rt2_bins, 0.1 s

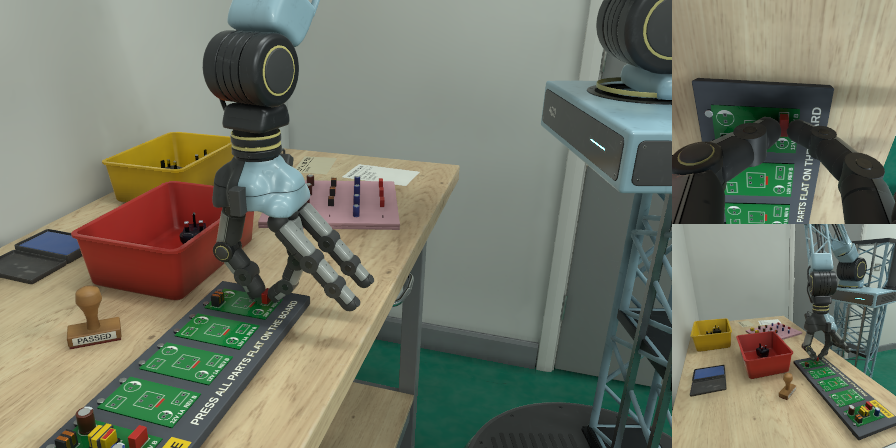R 617 249 45, -1 0 -100, -95 30 1, 5, tips 0 -15 176, 30 125 157, 0 13 179, -30 125 157. Camera 507 962 431, 2 -92 -39, -100 -2 0

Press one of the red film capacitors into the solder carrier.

0 128 128 126 128 128 128 255 128 135 125 128 125 130 128 118 122 128 125 130
